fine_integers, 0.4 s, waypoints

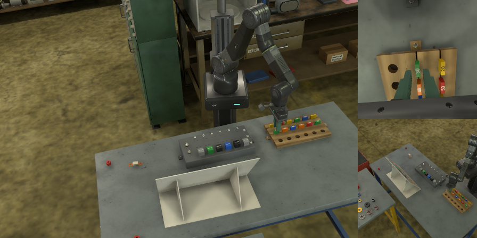R 489 230 68, 0 0 -100, -97 -24 0, 20. Base. Camera 1976 -102 1406, -76 -8 -64, -2 100 -9
48852,22987,6774,24717,-19344,30,1985,0,0,0

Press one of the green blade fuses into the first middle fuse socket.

48844,22952,5710,24710,-19340,34,1985,-15,-13,-1
